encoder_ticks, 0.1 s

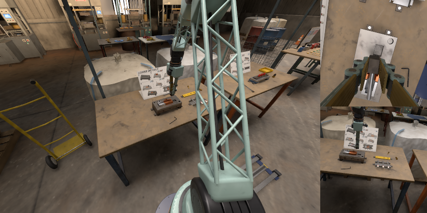R joints 22 40 95 1 44 62, 789 -297 193, 1 1 -100, -99 -10 -1, 25. Torso joints 189. Base. Camera 55 174 775, 67 -32 -67, -43 -90 0
2295,2504,3134,2063,2553,2748,25,189,0,0,2048

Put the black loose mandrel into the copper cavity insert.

2308,2518,3143,2048,2530,2800,11,189,0,0,2048
